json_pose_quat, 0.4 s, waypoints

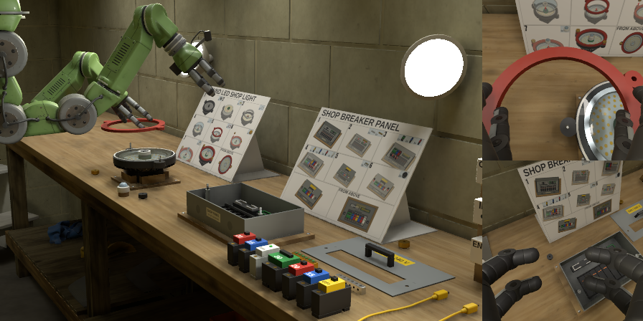R 592 -364 334, 61 -32 -72, -46 -89 1, 48, tips 18 -32 131, 18 32 130, -18 32 130, -18 -33 131. L 578 168 182, 65 -1 -76, -2 -100 -1, 126, tips 18 87 138, 18 -87 138, -18 -79 146, -18 79 146. Base. Camera -296 -1898 544, 52 83 -22, 85 -53 0
{"right": {"position": [0.592, -0.364, 0.334], "rotation": [0.092, 0.901, -0.220, 0.362], "gripper": 0.048, "thumb": [0.018, -0.032, 0.131], "index": [0.018, 0.032, 0.130], "middle": [-0.018, 0.032, 0.130], "ring": [-0.018, -0.033, 0.131]}, "left": {"position": [0.578, 0.168, 0.182], "rotation": [0.001, -0.937, 0.010, -0.349], "gripper": 0.126, "thumb": [0.018, 0.087, 0.138], "index": [0.018, -0.087, 0.138], "middle": [-0.018, -0.079, 0.146], "ring": [-0.018, 0.079, 0.146]}, "base": [0.000, 0.000, 0.000]}

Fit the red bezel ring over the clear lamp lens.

{"right": {"position": [0.591, -0.364, 0.334], "index": [0.018, 0.032, 0.131], "middle": [-0.018, 0.032, 0.131]}, "left": {"position": [0.564, 0.060, 0.181], "rotation": [-0.067, -0.923, 0.185, -0.331], "index": [0.018, -0.088, 0.138], "middle": [-0.018, -0.099, 0.124], "ring": [-0.018, 0.099, 0.124]}, "base": [0.000, 0.000, 0.001]}
